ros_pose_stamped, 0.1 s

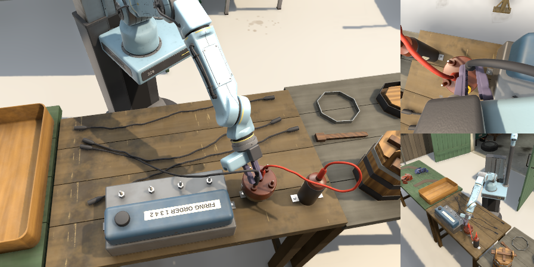R 815 -128 151, 70 -12 -70, -14 -99 2, 14. Base. Camera 1018 -512 923, -44 38 -82, 66 76 0
pose: {position: {x: 0.8154, y: -0.1285, z: 0.1510}, orientation: {x: 0.921, y: -0.062, z: 0.382, w: 0.039}}
gripper: {position: 0.0137}
base: {forward: 0.0000, left: 0.0000, turn_left: 0.000}

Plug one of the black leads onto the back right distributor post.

pose: {position: {x: 0.8151, y: -0.1290, z: 0.1401}, orientation: {x: 0.921, y: -0.062, z: 0.382, w: 0.039}}
gripper: {position: 0.0003}
base: {forward: -0.0001, left: -0.0001, turn_left: 0.000}
